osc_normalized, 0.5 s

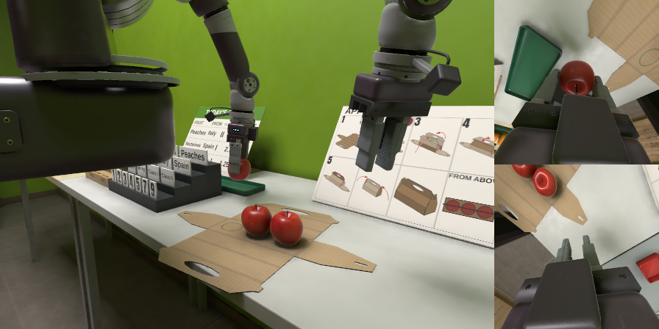R 415 -233 191, 6 23 -97, 96 -29 -1, 25. L 455 215 104, -5 9 -99, -75 -66 -2, 64. Base. Camera 6 -500 277, 55 81 -20, 83 -56 -1

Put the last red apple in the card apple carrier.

[0.249, 0.524, -0.280, 0.141, -0.051, 0.310, 0.47, -0.452, -0.529, -0.101, 0.000, 0.000, 0.000, -0.30, 0.000, 0.000, 0.000]
